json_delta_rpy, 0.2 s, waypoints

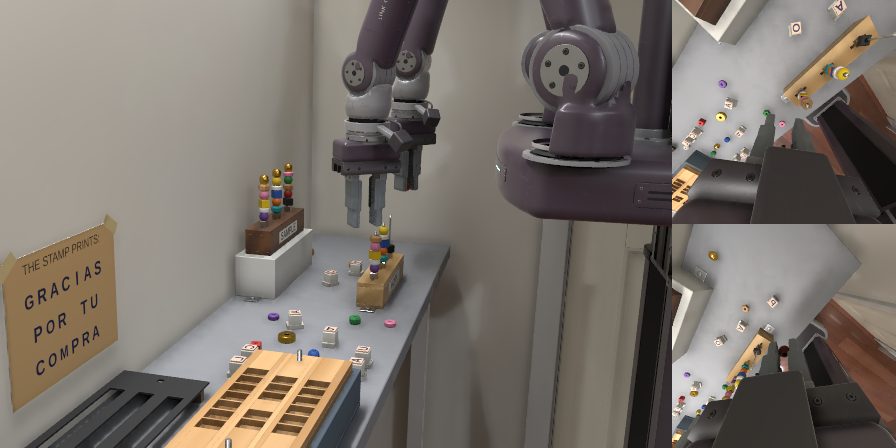R 309 -241 162, 0 -1 -100, -73 -68 1, 15. L 349 15 150, 0 -1 -100, -85 -53 1, 26. Base. Camera 182 1201 424, 17 -96 -23, -98 -18 2

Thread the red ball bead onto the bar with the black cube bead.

{"right": {"position": {"x": 9.6, "y": 48.7, "z": 12.2}, "rotation": {"roll": 0.7, "pitch": 0.1, "yaw": 0.0}, "grip": 0.10}, "left": {"position": {"x": 7.5, "y": 52.7, "z": -4.7}, "rotation": {"roll": 0.5, "pitch": 0.1, "yaw": -4.0}}, "base": {"forward": -0.1, "left": 0.0, "turn_left": 0.0}}
